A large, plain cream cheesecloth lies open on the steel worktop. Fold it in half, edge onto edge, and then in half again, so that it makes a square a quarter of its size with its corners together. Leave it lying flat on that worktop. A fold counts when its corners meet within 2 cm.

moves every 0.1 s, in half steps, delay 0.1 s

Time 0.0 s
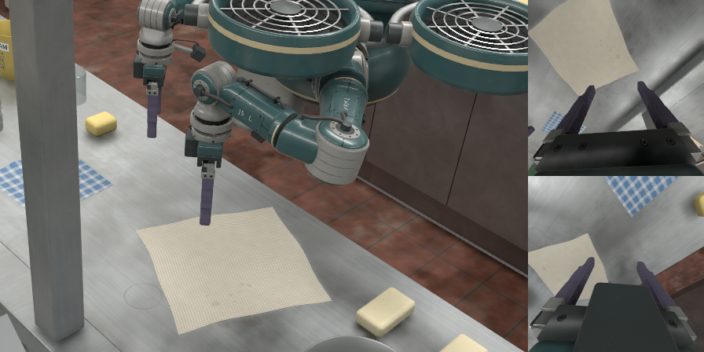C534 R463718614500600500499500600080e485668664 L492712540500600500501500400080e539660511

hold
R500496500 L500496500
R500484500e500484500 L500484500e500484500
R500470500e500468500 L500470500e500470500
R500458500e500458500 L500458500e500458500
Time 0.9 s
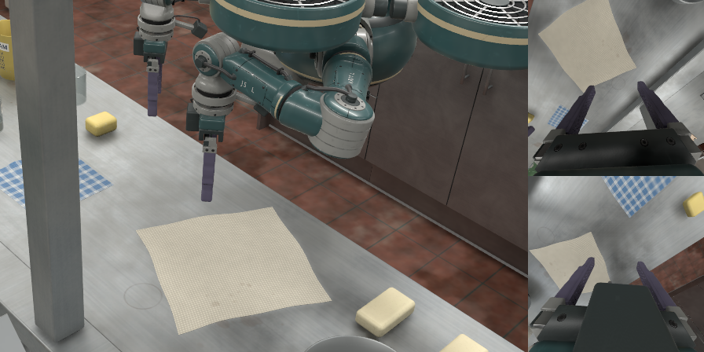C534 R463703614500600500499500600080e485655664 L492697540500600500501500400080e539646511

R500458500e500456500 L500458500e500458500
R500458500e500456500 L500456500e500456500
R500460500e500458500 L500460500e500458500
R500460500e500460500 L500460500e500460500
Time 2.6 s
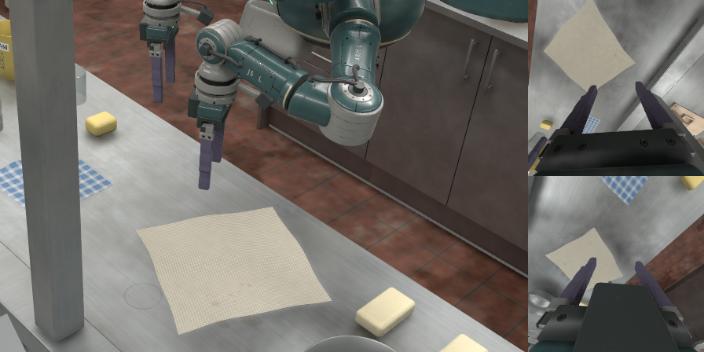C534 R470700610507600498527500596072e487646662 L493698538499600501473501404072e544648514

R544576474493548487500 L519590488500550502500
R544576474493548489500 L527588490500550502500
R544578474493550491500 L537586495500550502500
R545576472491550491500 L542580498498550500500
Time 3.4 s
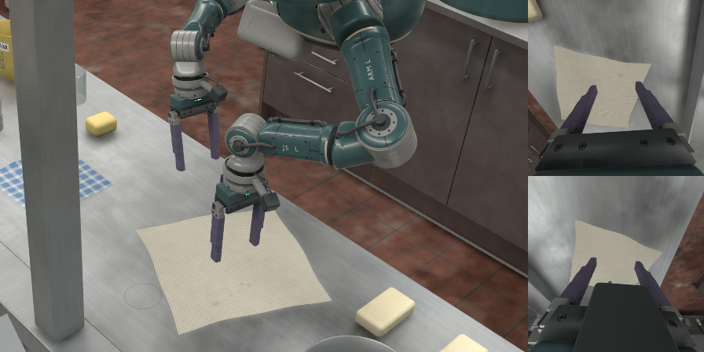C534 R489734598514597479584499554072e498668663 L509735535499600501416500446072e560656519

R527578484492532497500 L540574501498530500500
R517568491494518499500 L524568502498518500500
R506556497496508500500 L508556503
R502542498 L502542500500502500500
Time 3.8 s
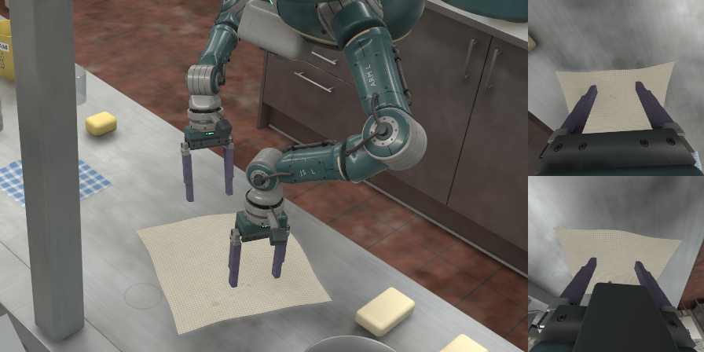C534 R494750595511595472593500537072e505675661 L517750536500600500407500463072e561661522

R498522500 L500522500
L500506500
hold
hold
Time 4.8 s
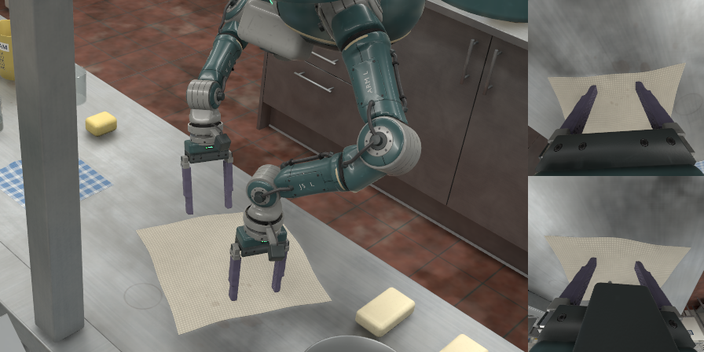C534 R494757597511595471593500536072e507676661 L517757536500600500407500464072e560665525

R499530506 L500530502
R498524502 L500524500
R500516500 L500516500
hold
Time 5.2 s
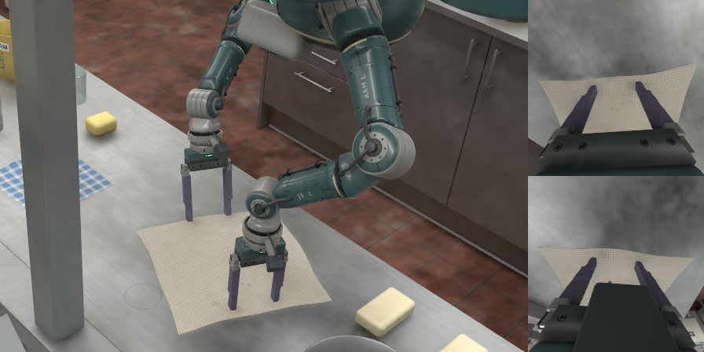C534 R494762598511595471593500535072e509677658 L517763537500600500406500465072e560669527

hold
hold
hold
R500504500 L500504500
R500508500 L500508500
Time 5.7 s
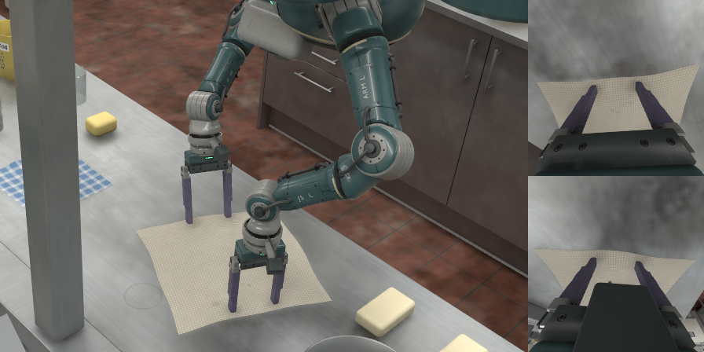C534 R494763598511595471594500535072e509677658 L517763537500600500406500465072e560669527

R500506500
hold
hold
R500506500 L500504500
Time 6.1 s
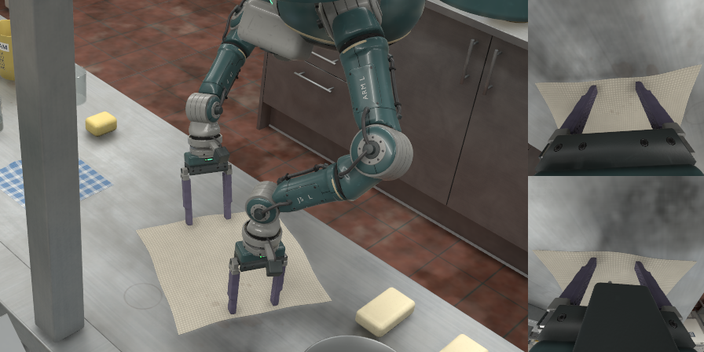C534 R494764598511595471593500535072e509677657 L517764537500600500406500465072e559669528

R500510500 L500508500
L500508500
hold
hold
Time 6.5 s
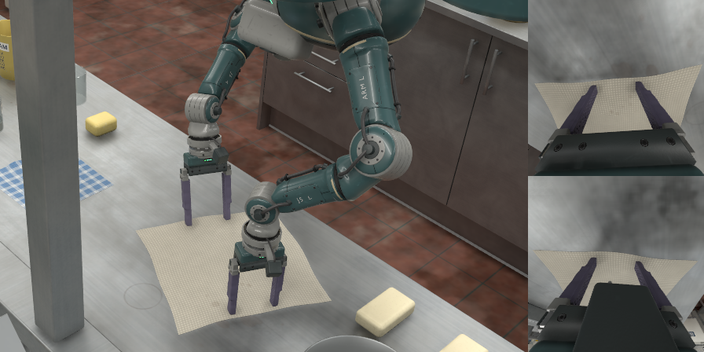C534 R493764597511595470594500535072e509677656 L517765537500600500406500465072e559670528

R502506504502500500490 L502504500500500500490
R501504506502500500490 L500502502500500500490
R501502506502500500490 L500502502500500500490
R501502506500500500490 L500502504500500500490
R500504504500500500490 L502502504500500500490
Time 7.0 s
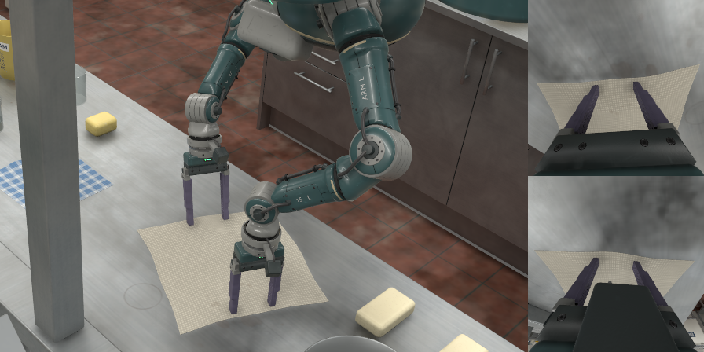C534 R493764598511595471594500535059e509677657 L517765537500600500406500465062e559670528

R499504506500500500490 L502502504500500500490
R499504506502500500490 L502502504500500500490
R499504506502500500490 L500502504500500500490
R499504506500500500490 L500502502500500500490
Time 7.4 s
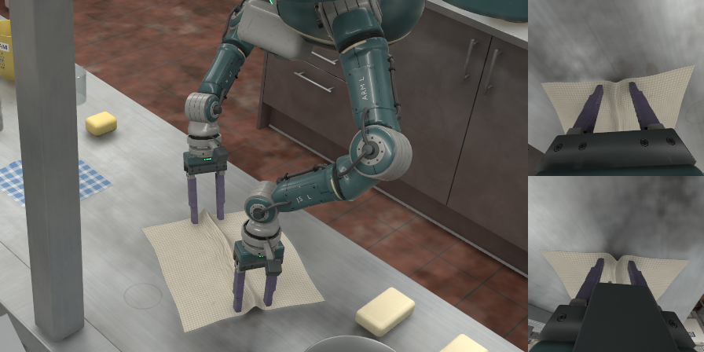C534 R493764598511595471594500535039e509677657 L517765537500600500406500465044e559670528

R501504506500500500490 L500502502500500500490
R501504506502500500490 L500502504500500500490
R499504506502500500490 L500502504500500500490
R499504506500500500490 L500502504500500500490
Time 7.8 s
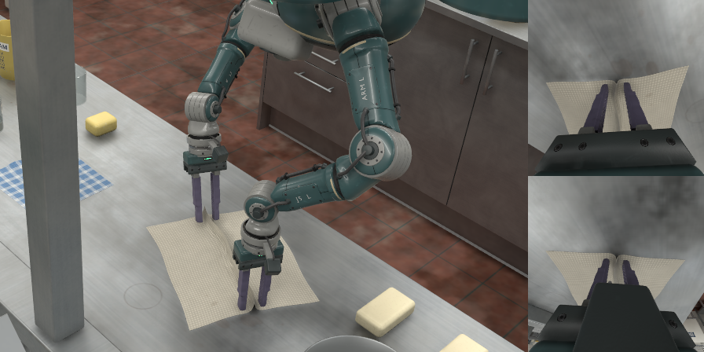C534 R493764599511595471594500535019e509677658 L516765538500600500406500465024e559670528

R499504506500500500490 L500502502500500500490
R502504504500500500494 L500502504500500500491
R500504504 L500502504500500500494
R501504506502500500495
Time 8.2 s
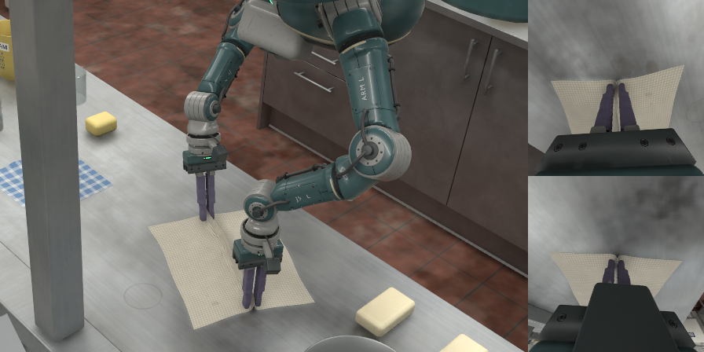C534 R493764599511595470594500535004e509677658 L516765538500600500406500465004e559670528

L500502504500498500495
R499504506
R499500506 L498500504
R493486507500498502500 L494484505500500502500
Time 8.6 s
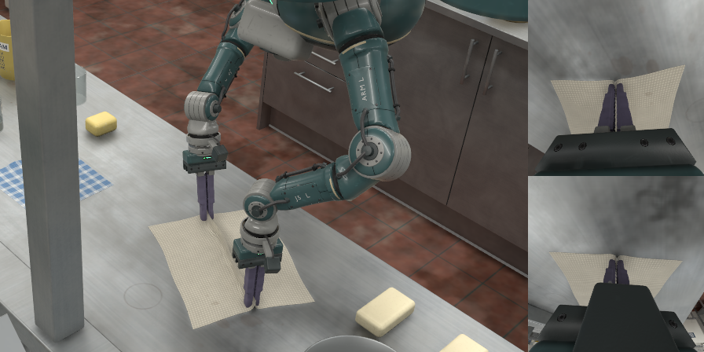C534 R493764600511595471594500535002e509677659 L516765539500600500407500464002e559671529

R487466507498498504500 L489464507500500504500
R480446504497498506500 L485446507497498506500
R473434506497496508500e480486540 L479434508497496508500
R457430508495494510500 L469430513495494510500
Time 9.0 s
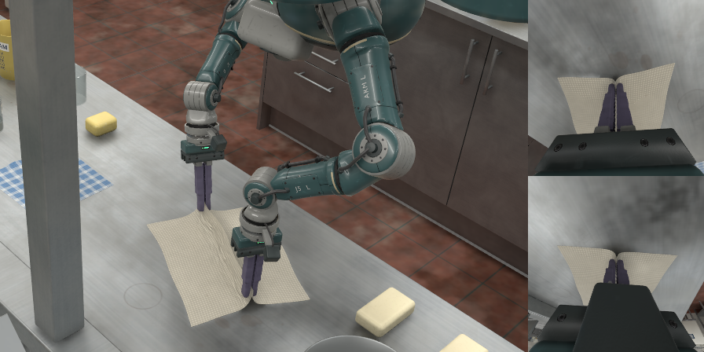C534 R489755601508595470593504537002e505675667 L514756540496600499407496463002e561666525

R441432511495492512500 L460432521495492512500
R429442514495490514500 L451442528495488514500
R420450515493486513500 L445450529493486515500e488530519
R416458517493486513500 L443460533493486513500
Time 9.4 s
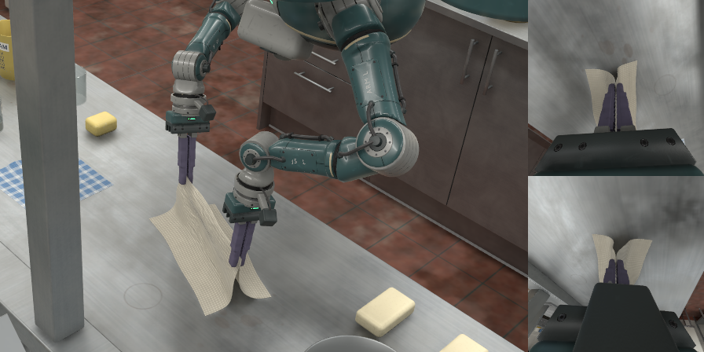C534 R476742604501594467590514542002e499669672 L505742545487599494411486457002e559667526

R414464517493486515500 L441464533493486513500
R412466517493486515500 L439466533493486513500
R412468517493486513500 L441468533493486513500
R420472515493486511500 L447472532493486511500
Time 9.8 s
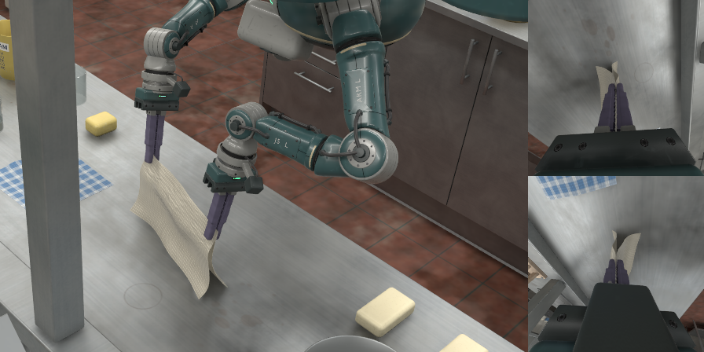C534 R458734608496592461583525551002e494663672 L492734552479597487418475449002e551676533

R431476512493488511500 L454476526493488511500
R443480509493490509500 L462482521493490509500
R457486506495492508500 L473486516496494506500
R475494506 L485492509498496504500
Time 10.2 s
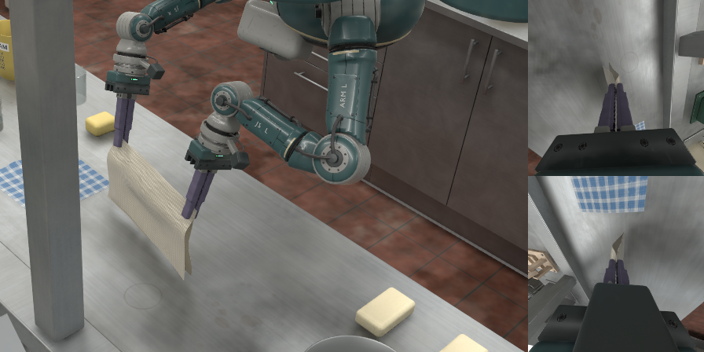C534 R444729610493590456576533556002e492659666 L483729558473594480424467444002e544681539

hold
R500500500 L500500500
hold
hold
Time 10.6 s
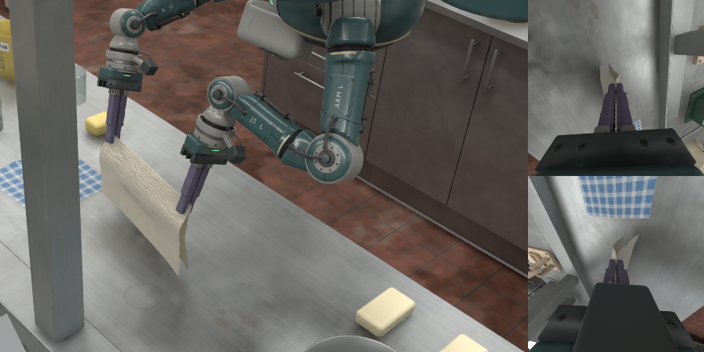C534 R442728611493589456575534556002e491659666 L482729558472594479425465443002e543682540

hold
hold
hold
hold
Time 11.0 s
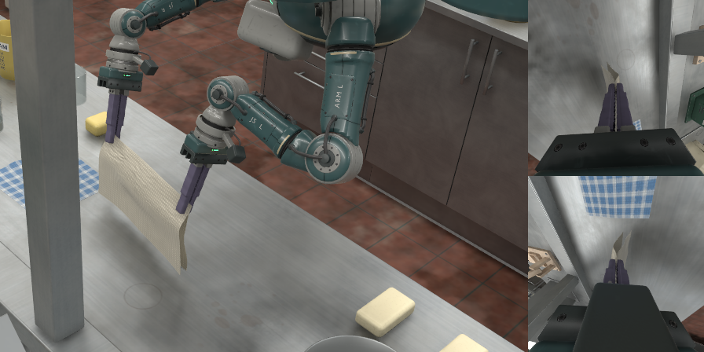C534 R442728611493589456575534556002e491659666 L482729558473594479425466444002e543682540

hold
hold
hold
hold
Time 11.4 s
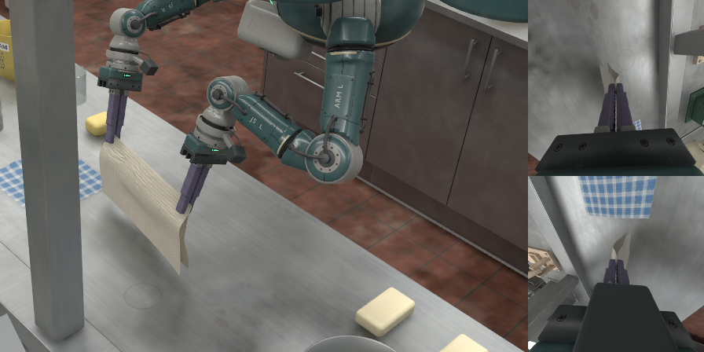C534 R442728611493589456575534556002e492659666 L482729558473594479425466444002e543682540

hold
hold
hold
hold
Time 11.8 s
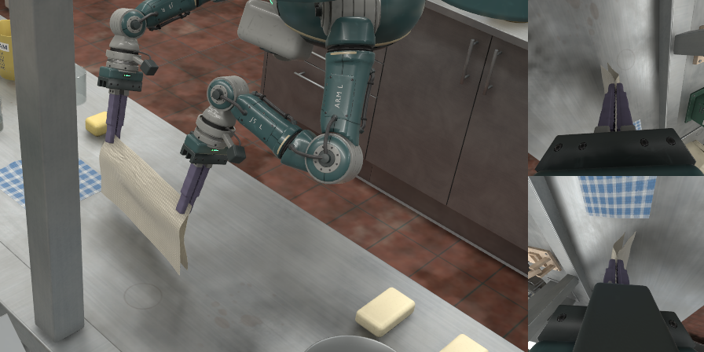C534 R442728611493589456575534556002e492659666 L482729558473594479425466444002e543682540

hold
hold
hold
hold
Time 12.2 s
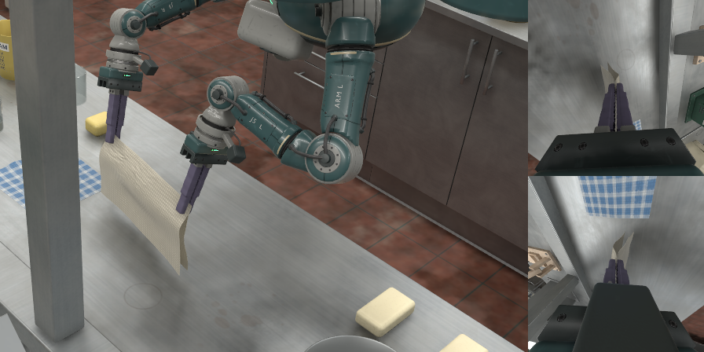C534 R442728611493589456575534556002e492659666 L482729558473594479425466444002e543682540

hold
hold
hold
R511508509 L513508511
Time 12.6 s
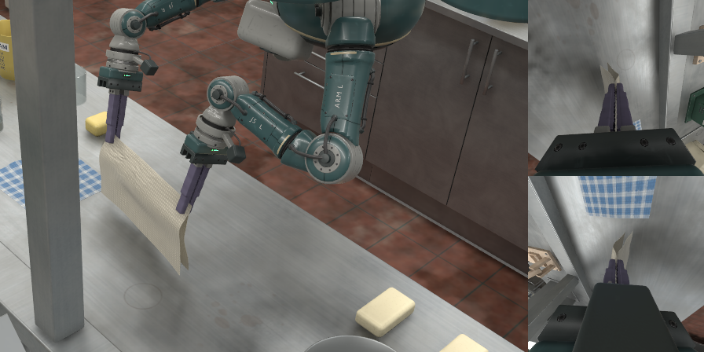C534 R442728611493589456575534556002e492659666 L482729558473594479425466444002e543682540

R524516520500498502500 L530516525500498500500
R539524533498496502500 L545522536500498502500
R547526538498496502500 L551526542500496502500
R549532540498496502500 L552534545498496502500
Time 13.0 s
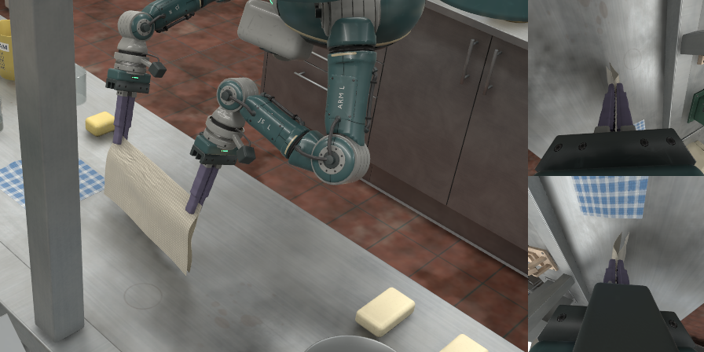C534 R448732616492589455574535557002e495664678 L489732564472594479426465443002e549683543

R549538540498496502500 L554538545498496502500
R547542538498496502500 L554542545498496502500
R547546538498496502500 L553546543
R543548536498496502500 L551548542498498502500
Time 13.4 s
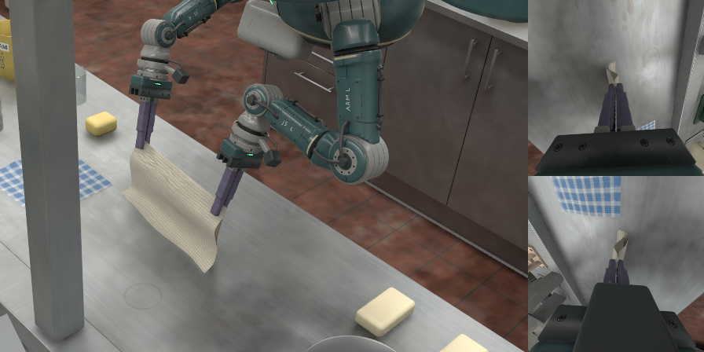C534 R458740624492588454572537559002e501668689 L500741573471593476428463441002e557685549

R543550536498496502500 L551550542498496504500
R543550536498496504500 L549550540
R543552536498496504500 L549550538500498504500
R541550534498498504500 L545548538498496504500
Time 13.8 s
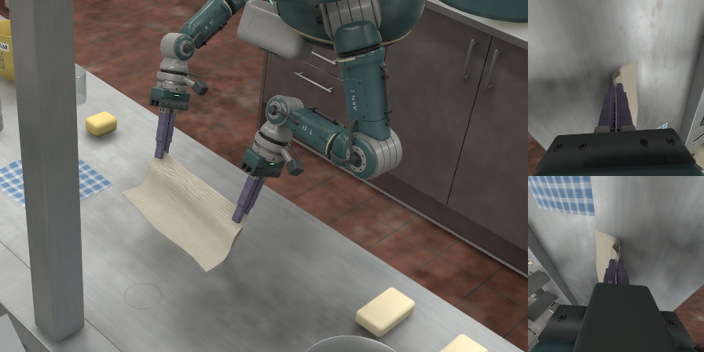C534 R468751632492587452569540560002e509672695 L511752582470592474430460440002e563685556

R535544531498498502500 L541544536
R530536525498498502500 L534536529
R521526516498498502524 L523526518500498502524
R511514509 L513514511
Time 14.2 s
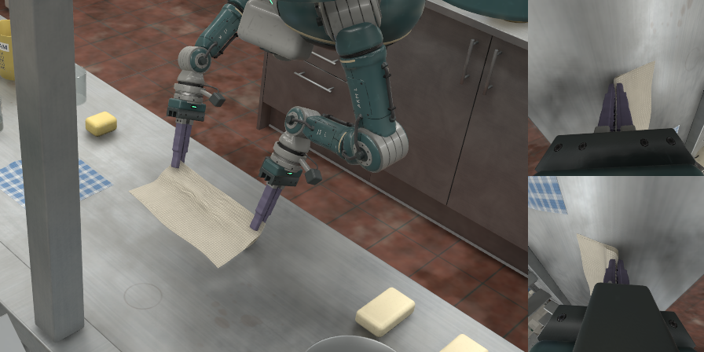C534 R475760637491586450568542560002e514675697 L519760589469591472432458440002e566686562

hold
hold
R500500500
hold
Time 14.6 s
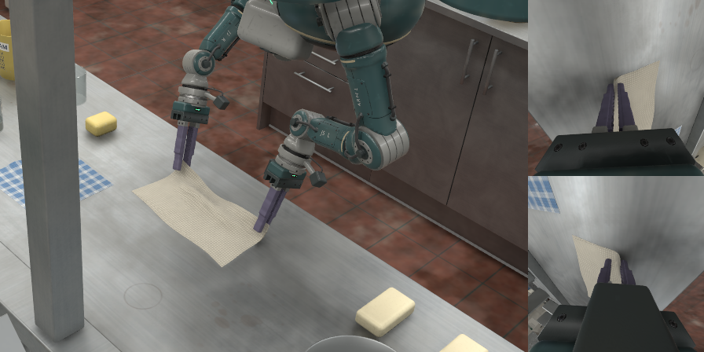C534 R476761638491586450568542560025e514675697 L520761590468591472433458439015e566686563

hold
hold
R500498500 L500498500
R506484504502500498500 L506484504500500498500
R513466511504500496500 L511466511502502496500
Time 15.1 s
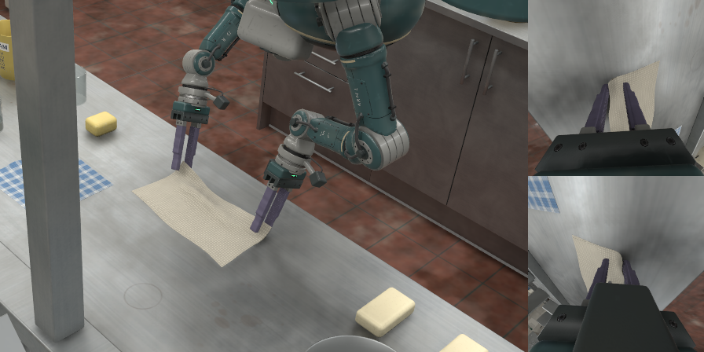C534 R476760638491586450568542561026e514674699 L520761590468591472433458439026e567686563

R519448518506496497500 L515450515504504494500
R523442516506490495540 L511442513506510495526
R523454508510478495540 L494452505509526493500
R522468498514464497540 L472468496511542493500
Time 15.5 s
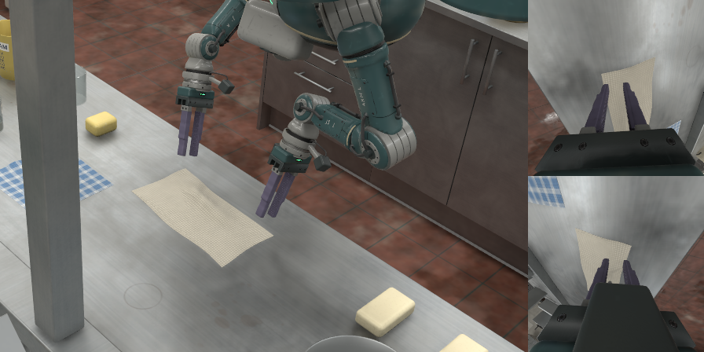C534 R480750642496589454565537566026e514668706 L522750593471593478427463442026e569684558

R521480494516456501540 L459480486511548493500
R519486492516456501540 L457486486511550493500
R519490490516456503534 L455488488509550491500
R517490487514454505500 L455488490509550491500
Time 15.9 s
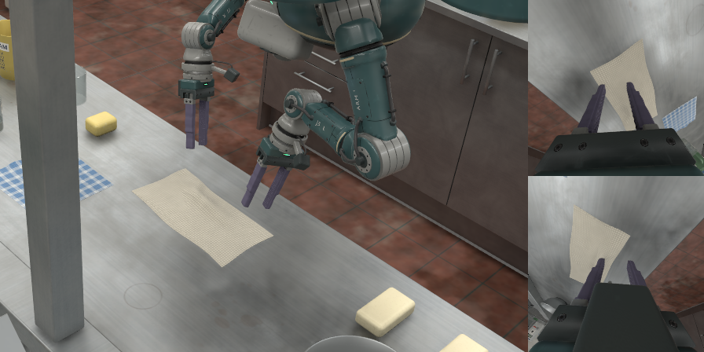C534 R485746640508594466541528587051e508666702 L514746590472596496409472469048e560683545

R519492486513454507500 L456492494509550489500
R522496480513454507500 L454494496507550489500
R524498476513454509500 L454496502507548489500
R522498472513454511500 L453500504507548487500
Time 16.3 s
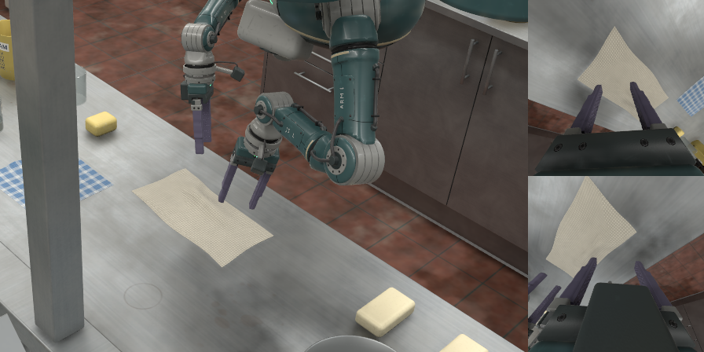C534 R489744637512597479508520598072e503666695 L504744589480598510402480503052e546680537

R525502468511454511500 L451502510505550486500
R525504464509454513500 L449502514503550486500
R527508460509452513500 L448504520501550486500
R528510456509452515500 L448506522501550486500
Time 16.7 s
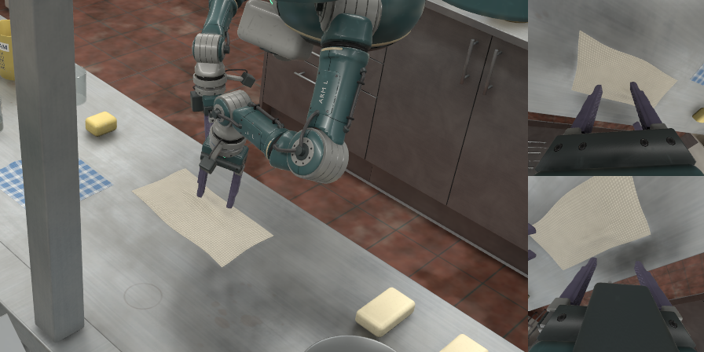C534 R495745629508599491472511595072e500668685 L493745591496598517408489538052e530680540

R528514454507454515500 L448510522501550486500
R528518456503454514500 L450512522499548488500
R519530462503462512500 L462516521499538492500
R513540469501472510500 L474520518499528494500
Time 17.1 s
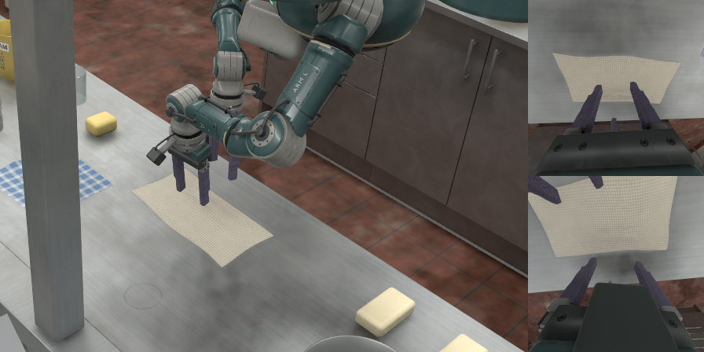C534 R500748620499600496441502580072e499670673 L482747596512598516426498568052e515678551

R504544480500486504500 L489520511498516496500
R497540492 L499516508
R498524496 L504512502
hold
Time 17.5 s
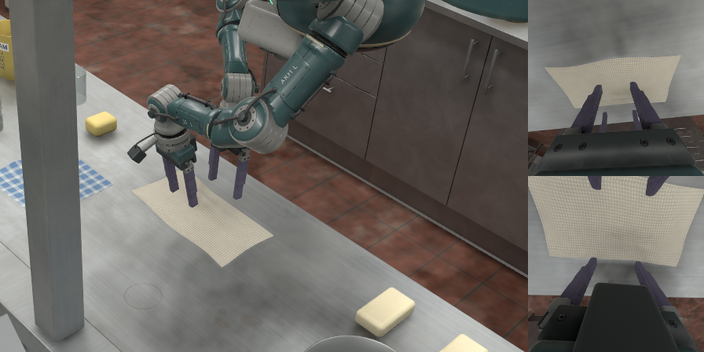C534 R501757616497600497433500575072e502673668 L480751598516598514433500575052e512678555

hold
hold
R498512498500496500500
R498524496500492500500
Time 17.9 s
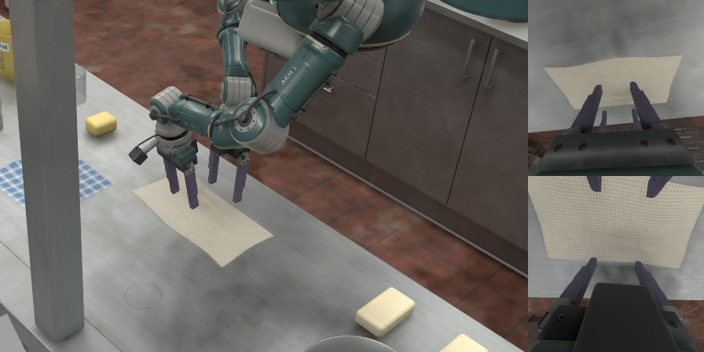C534 R501758616496600497433500574072e502673668 L480751598516598514433500574052e512678555

R500528496
R500526498
R500520498
R500516498500500502493
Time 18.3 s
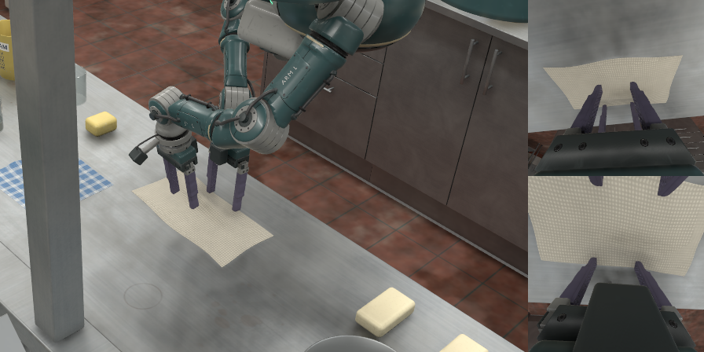C534 R501764615497600497431500572072e504675665 L481751598516598514433500574052e512678555

hold
R498504500500500500486
R500504502
R502504504500500500490
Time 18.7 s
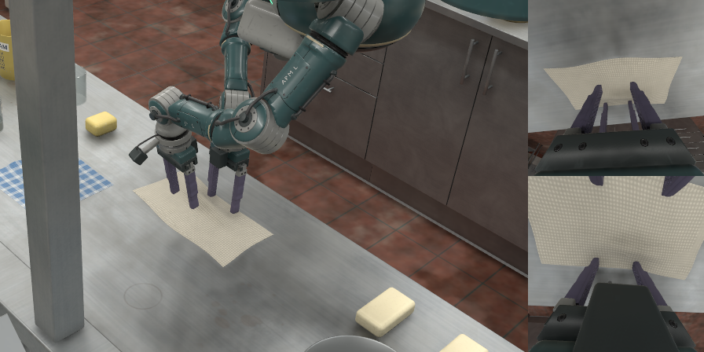C534 R500764615496600496431500572058e505675665 L480751598516598514433500574052e512678555

R504504504500500500490
R502504504502500500490
hold
R500504502500500500490
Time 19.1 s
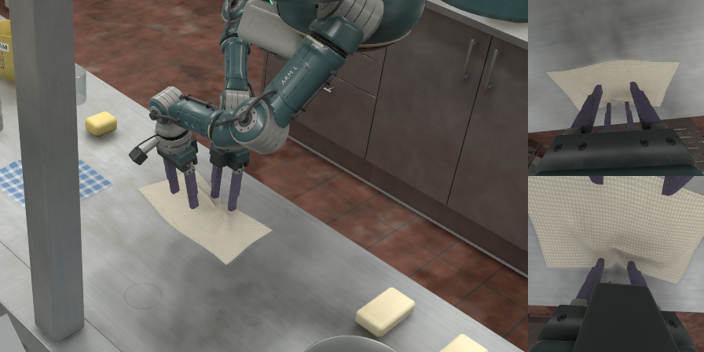C534 R501764615496600496431500572043e505675665 L480751598516598514433500574052e512678555

R500504502500500500490
R498502502500500500493
R500502502
R502502502500500500492
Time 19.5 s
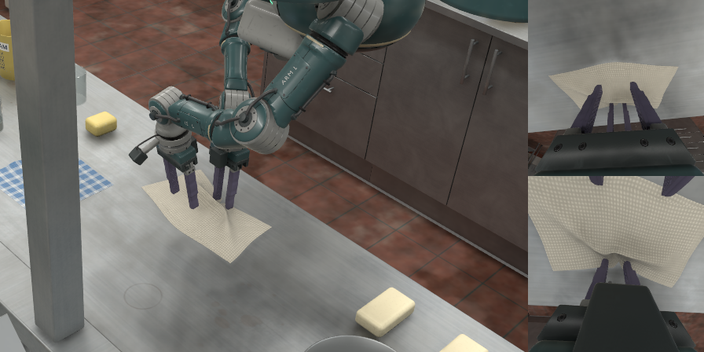C534 R500764615496600496431500572028e505675665 L481751598516598514433500574052e512678555

hold
R504502504502500500490
R502502502502500500490
R500502500500500500495
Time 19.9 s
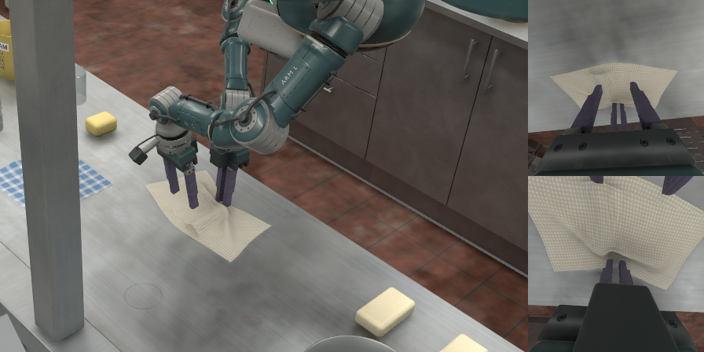C534 R501764615496600497430500572010e505675665 L480751598516598514433500574052e512678555

R500502500500502500495
R500502500
hold
R502502502
hold
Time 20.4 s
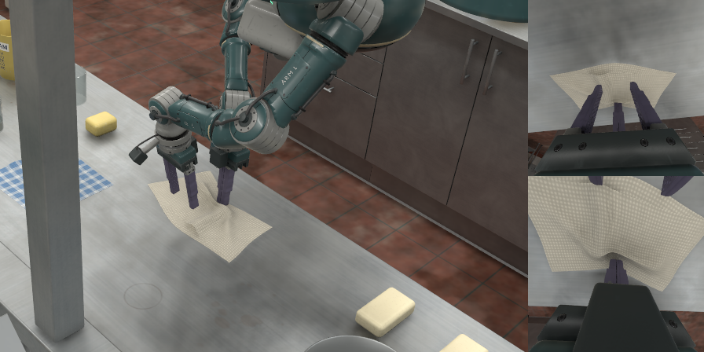C534 R500764615496600497431499572000e505675665 L480751598516598514433500574052e512678555

R504500502
R504486502
R502472502e493494515
R498466500e490492517
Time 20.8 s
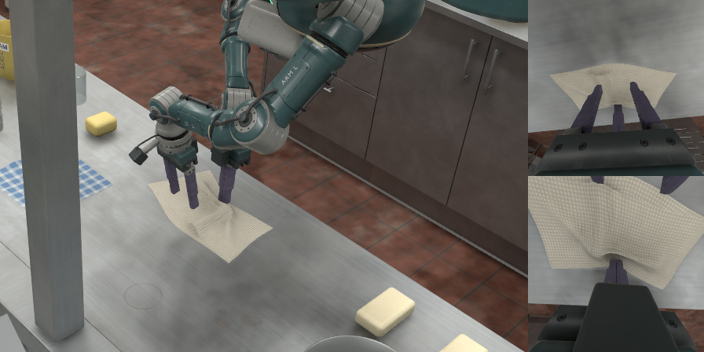C534 R501761616496600497431499572000e504675666 L481751598516598514433500574052e512678555

R498468500
R500480500
hold
hold
